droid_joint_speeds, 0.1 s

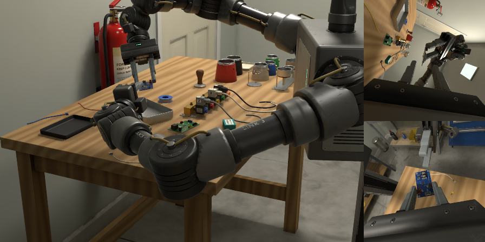R joints 107 35 -97 79 -68 53 -128, 561 -166 209, -23 67 -70, 97 16 -17, 39. L joints 71 23 -76 84 -16 39 -12, 559 -70 196, -17 -98 6, 17 3 99, 40. Torso joints 637. Base. Camera 318 1320 634, 9 -93 -35, -100 -9 -1

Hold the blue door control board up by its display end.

[-0.01, 0.02, 0.03, 0.05, 0.01, -0.03, 0.04, 0.74, 0.00, 0.01, 0.00, 0.01, 0.00, -0.01, 0.00, 0.63, -0.001, 0.000, 0.000, 0.00]
